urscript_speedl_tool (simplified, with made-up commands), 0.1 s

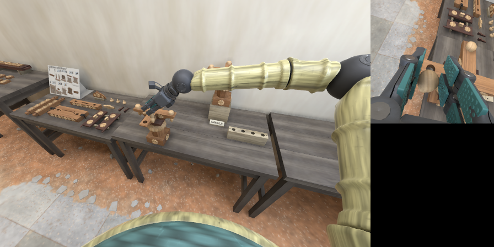R -170 388 533, -71 67 21, 28 0 96, 30. Base. Head 9 43. Camera 735, 0 68 74, 100 0 0

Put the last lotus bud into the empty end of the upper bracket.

speedl(in_tool([0.071, 0.022, 0.093, 0.00, 0.00, 0.00]), a=5)
rq_move(255)
set_base([0.000, 0.000, 0.00])
set_head([0.00, 0.00])
